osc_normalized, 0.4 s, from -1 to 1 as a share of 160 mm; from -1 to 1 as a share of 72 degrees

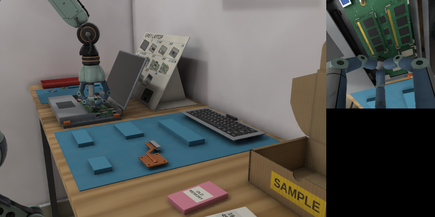R 348 -90 36, 0 0 -100, 64 -77 0, 14, tips 0 -16 132, 13 7 132, -13 7 133. Base. Camera 99 -1183 345, 41 87 -28, 90 -43 -2

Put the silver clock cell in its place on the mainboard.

[0.010, -0.010, -0.024, 0.001, -0.003, 0.000, 1.00, 0.000, 0.000, 0.000, 0.000, 0.000, 0.000, 0.000, 0.000, 0.000, 0.000, 0.000, 0.000]
